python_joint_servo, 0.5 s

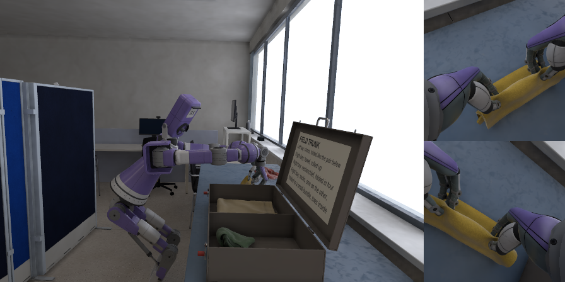R joints 129 11 -92 45 95 -90 34, 628 -69 67, -59 4 -81, 81 0 -59, 9, tips 16 38 123, 21 61 124, 4 61 124, -13 58 122. L joints 118 18 -67 50 85 -90 34, 632 67 66, -57 -27 -78, -82 13 55, 9, tips 16 -36 124, 21 -59 125, 5 -60 125, -12 -56 122. Torso joints 287. Base. Camera 323 -1717 543, 3 99 -12, 100 -2 3
right.servo_j([2.253, 0.197, -1.612, 0.780, 1.653, -1.566, 0.601])
right.gripper.move(0.009)
right.move_thumb(0.016, 0.038, 0.123)
right.move_index(0.021, 0.061, 0.124)
right.move_middle(0.004, 0.061, 0.124)
right.move_ring(-0.013, 0.058, 0.122)
left.servo_j([2.052, 0.313, -1.172, 0.880, 1.480, -1.572, 0.586])
left.gripper.move(0.009)
left.move_thumb(0.016, -0.036, 0.124)
left.move_index(0.021, -0.059, 0.125)
left.move_middle(0.005, -0.060, 0.125)
left.move_ring(-0.012, -0.056, 0.122)
torso.move(0.287)
base.move(0.000, 0.000, 0.000)

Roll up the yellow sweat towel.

right.servo_j([2.242, 0.161, -1.665, 0.705, 1.740, -1.610, 0.561])
right.gripper.move(0.000)
right.move_thumb(0.016, 0.044, 0.121)
right.move_index(0.021, 0.058, 0.123)
right.move_middle(0.004, 0.060, 0.124)
right.move_ring(-0.013, 0.059, 0.122)
left.servo_j([2.052, 0.304, -1.225, 0.835, 1.562, -1.605, 0.584])
left.gripper.move(0.000)
left.move_thumb(0.016, -0.046, 0.121)
left.move_index(0.021, -0.054, 0.124)
left.move_middle(0.004, -0.058, 0.124)
torso.move(0.285)
